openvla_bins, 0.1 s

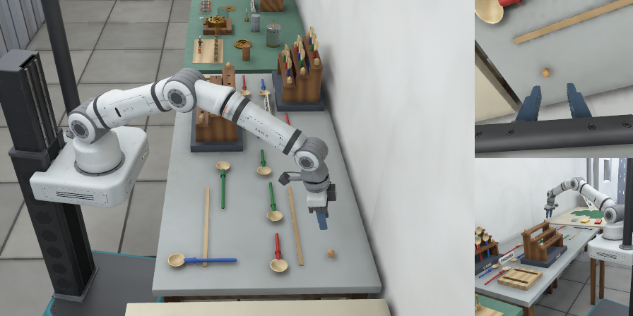R 239 170 1435, 23 81 54, 21 -59 78, 38. Base. Camera 1969, 0 -80 -60

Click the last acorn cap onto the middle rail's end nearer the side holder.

130 137 132 128 128 128 88 128 128 128
